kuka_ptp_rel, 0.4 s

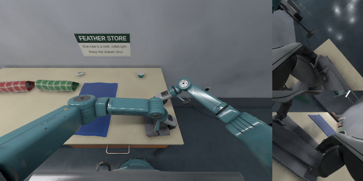R joints 49 36 -52 80 97 -70 -72, 470 -136 841, -1 16 -99, -9 98 16, 42, tips 15 19 125, 21 75 126, 4 76 125. L joints 66 -2 -92 90 55 -60 9, 324 -159 840, -1 12 -99, -9 99 12, 41, tips 15 -19 125, 21 -75 126, 4 -75 126. Torso joints 319. Base. Head 0 49. Camera 142 0 1372, 66 0 -75, 0 -100 0

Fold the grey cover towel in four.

R: PTP_REL {A1 1.74, A2 1.04, A3 -1.82, A4 1.83, A5 -3.92, A6 -1.09, A7 3.68}
R: GRIP(50.1)
R: SET_thumb({thumb_x -0.2, thumb_y -2.6, thumb_z 0.0})
R: SET_index({index_x 0.0, index_y 3.6, index_z 0.0})
R: SET_middle({middle_x 0.0, middle_y 3.6, middle_z 0.1})
L: PTP_REL {A1 -1.60, A2 0.18, A3 0.51, A4 -0.58, A5 -1.75, A6 3.92, A7 -0.73}
L: GRIP(49.5)
L: SET_thumb({thumb_x 0.3, thumb_y 4.6, thumb_z 0.0})
L: SET_index({index_x 0.1, index_y -4.5, index_z 0.0})
L: SET_middle({middle_x 0.0, middle_y -3.9, middle_z 0.1})
